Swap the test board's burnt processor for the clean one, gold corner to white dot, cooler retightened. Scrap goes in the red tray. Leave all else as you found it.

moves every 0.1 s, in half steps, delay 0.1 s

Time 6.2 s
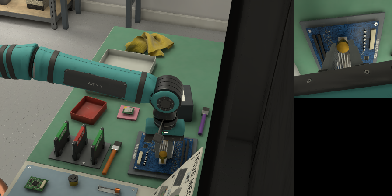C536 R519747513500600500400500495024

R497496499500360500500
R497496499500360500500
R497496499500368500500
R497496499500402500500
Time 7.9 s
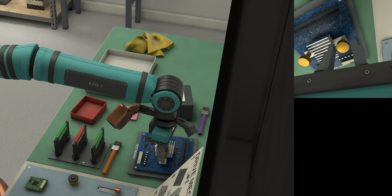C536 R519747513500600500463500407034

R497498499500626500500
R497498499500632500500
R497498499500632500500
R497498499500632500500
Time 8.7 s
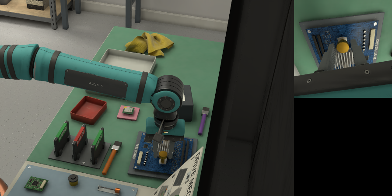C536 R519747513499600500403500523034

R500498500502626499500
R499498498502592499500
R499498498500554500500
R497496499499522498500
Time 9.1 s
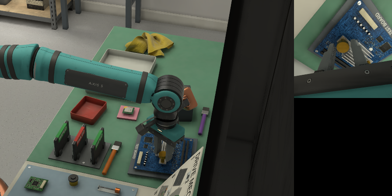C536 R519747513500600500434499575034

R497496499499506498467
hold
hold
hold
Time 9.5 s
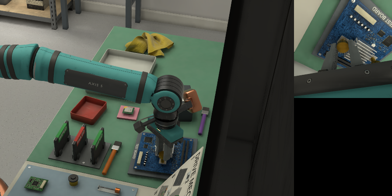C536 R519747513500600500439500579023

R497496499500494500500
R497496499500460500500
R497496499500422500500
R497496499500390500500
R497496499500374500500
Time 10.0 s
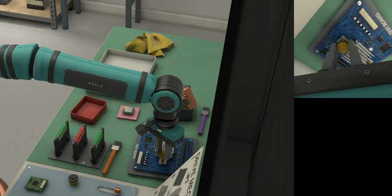C536 R519747513500600500417500556023

R497496499500370500500
R497496499500368500500
R497496499500368500500
R497496499500366500500
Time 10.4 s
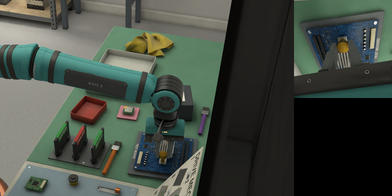C536 R519747513500600500401500489023

R497496499500366500500
R497496499500366500500
R497496499500368500500
R497496499500374500500
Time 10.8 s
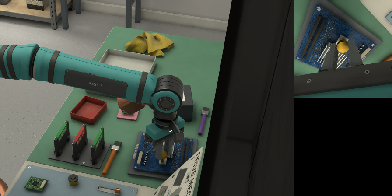C536 R519747513500600500432500426023

R497496499500406500500
hold
hold
hold
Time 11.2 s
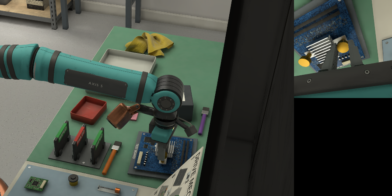C536 R519747513500600500467500406023

hold
hold
R497496499500500500510
hold
hold
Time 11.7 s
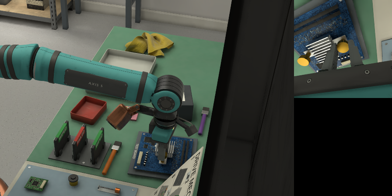C536 R519747513500600500467500406033

hold
R500498500500506500500
R498498501500540500500
R497498499500578500500
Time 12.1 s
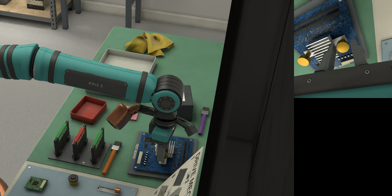C536 R519747513500600500463500407033

R497498499499610498500
R497498499499626498500
R497498499500630500500
R497498499502632499500
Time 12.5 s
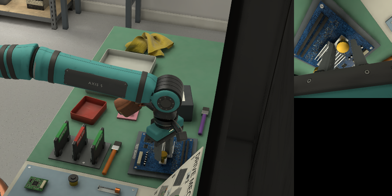C536 R519747513500600499416500445033

R499498498502632499500
R497496499502634499500
R498496501500634500500
R498496501500634500500
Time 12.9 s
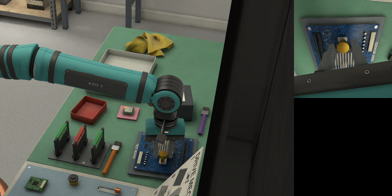C536 R519747513500600500401500514033

R498498501499632498500
R497498499499626498500
R497498499499592498500
R497496499500554500500
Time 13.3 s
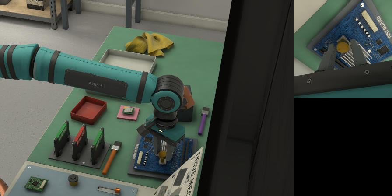C536 R519747513500600500431500573033

hold
R497496499500506500467
hold
hold
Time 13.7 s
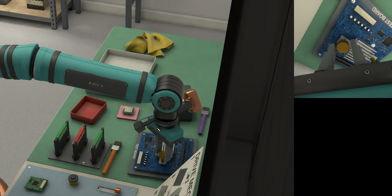C536 R519747513499600500439500579024

hold
R498498501499494498500
R498498501499460498500
R498498501500422500500
R498498501500390500500
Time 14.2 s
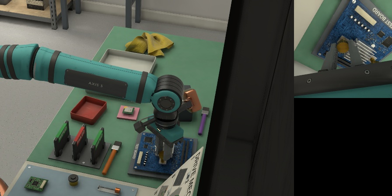C536 R519747513500600500432500573024

R497498499500374500500
R497498499502370499500
R497498499502368499500
R497498499500368500500
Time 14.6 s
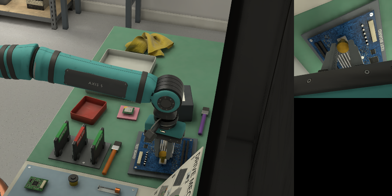C536 R519747513500600500401500516024

R498498501500366500500
R498498501500366500500
R498498501500366500500
R497498499500368500500
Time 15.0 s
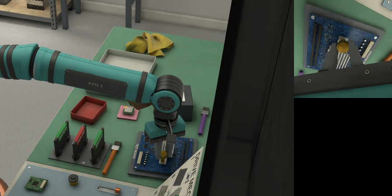C536 R519747513500600500415500447024

R497498499500374500500
R497498499500408500500
R497498499500446500500
hold
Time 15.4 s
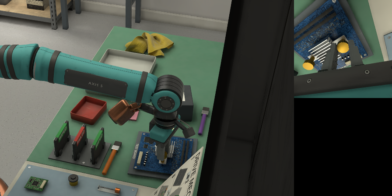C536 R519747513500600500458500409024

hold
hold
hold
R497498499500500500510
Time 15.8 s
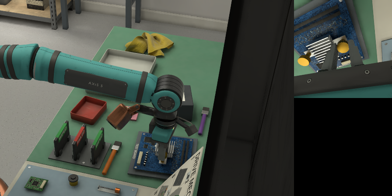C536 R519747513500600500467500406024

R497498499500500500509
hold
hold
R498496501500506500500
R498496501500540500500
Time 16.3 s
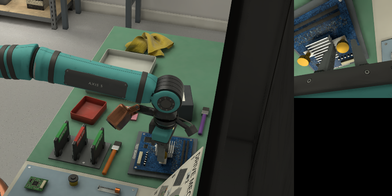C536 R519747512500600500467500406033

R498496501500578500500
R497498499500610500500
R497498499500626500500
R497498499500630500500
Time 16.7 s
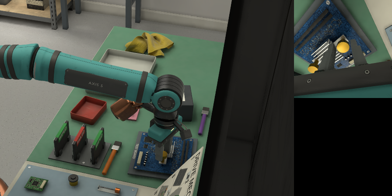C536 R519747513500600500427500432033

R497498499499632498500
R497496499499632498500
R497496499501634497500
R497496499502634499500
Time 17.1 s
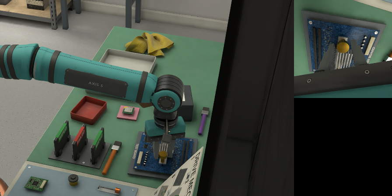C536 R519747513500600499400500496033

R497498499502634499500
R498498501500632500500
R498498501499626498500
R498496501499592498500
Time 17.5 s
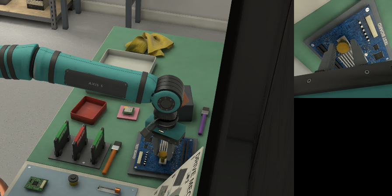C536 R519747513499600500422499562033

R497496499499554498500
hold
R499498498500506500467
hold
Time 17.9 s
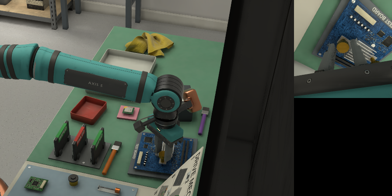C536 R519747513500600500439500579025

hold
hold
R498498501500494500500
R498498501500460500500
R498498501502422499500
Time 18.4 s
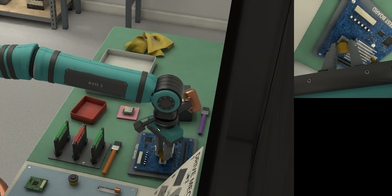C536 R519747513500600500438500578024

R498498501502390499500
R497498499500374500500
R497498499500368500500
R497498499500368500500
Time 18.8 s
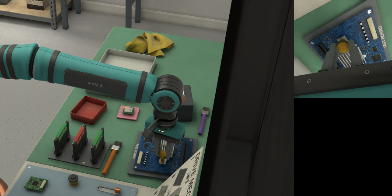C536 R519747513500600500403500525024

R498498501500368500500
R498498501500368500500
R498498501500366500500
R498498501500366500500
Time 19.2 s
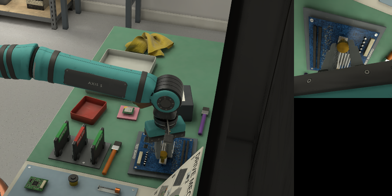C536 R519747513500600500407500463024

R497498499500366500500
R497498499500374500500
R497498499500408500500
R497498499500446500500
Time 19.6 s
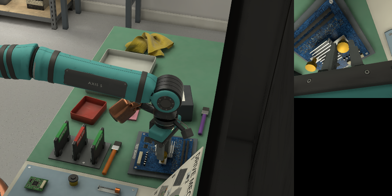C536 R519747513500600500458500409024

hold
hold
hold
hold
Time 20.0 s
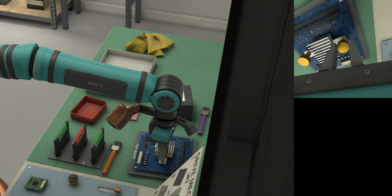C536 R519747513500600500467500405024

R497498499500500500510
R497498499500500500509
R497498499500506500500
R498496501500540500500
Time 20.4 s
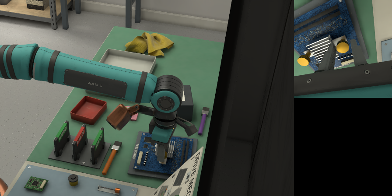C536 R519747512500600500467500406033

R498496501500578500500
R498496501500610500500
R497498499500626500500
R497498499500632500500
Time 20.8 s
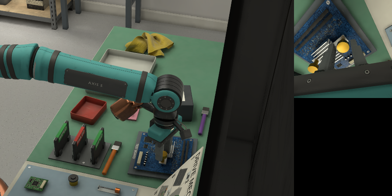C536 R519747513500600500427500431033

R497498499500632500500
R497496499502632499500
R497496499502632499500
R497496499501634497500
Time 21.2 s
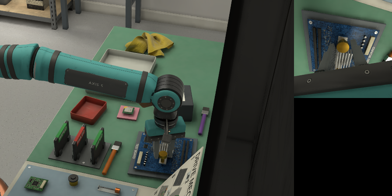C536 R519747513500600500400500496033

R497498499499634498500
R498498501499634498500
R498498501500626500500
R498498501500592500500
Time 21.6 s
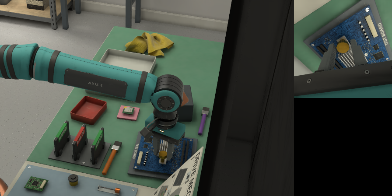C536 R519747513500600500417500556033

R497498499500554500500
hold
R497496499499506498467
hold
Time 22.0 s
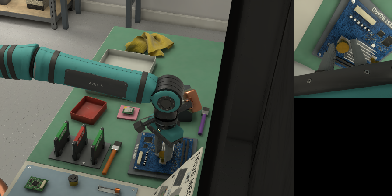C536 R519747513499600500439500579025

hold
hold
R498496501502494499500
R498496501502460499500
R498496501502422499500
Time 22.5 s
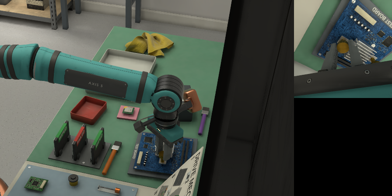C536 R519747513500600500438500578024

R498496501502390499500
R498496501502374499500
R498496501500370500500
R498496501500368500500
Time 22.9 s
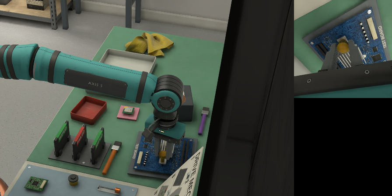C536 R519747513500600500403500525024

R497496499500368500500
R497496499500366500500
R497496499500366500500
R497496499500366500500
